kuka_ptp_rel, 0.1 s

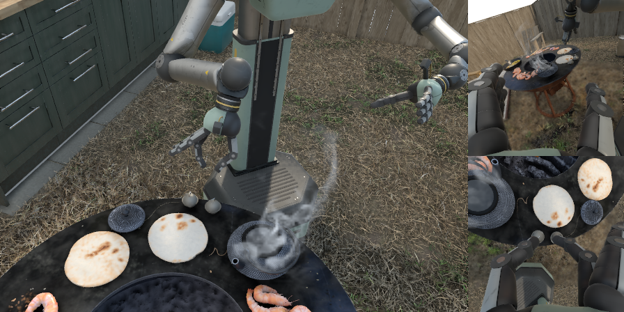R joints -4 35 -2 122 38 -108 97, 457 -460 188, 24 -37 -90, -56 -81 19, 21, tips 0 -20 145, 23 100 132, 0 19 147, -23 100 132. L joints 28 44 -36 97 -48 30 103, 534 58 274, 13 -98 -13, -92 -7 -39, 126, tips 0 76 145, 23 -74 147, 0 -74 147, -23 -74 147. Torso joints 742. Camera 1124 -741 850, -67 35 -66, 43 90 4

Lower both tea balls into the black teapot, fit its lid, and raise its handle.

R: PTP_REL {A1 -1.51, A2 -5.12, A3 4.95, A4 -1.19, A5 1.98, A6 1.89, A7 -6.26}
R: GRIP(21.3)
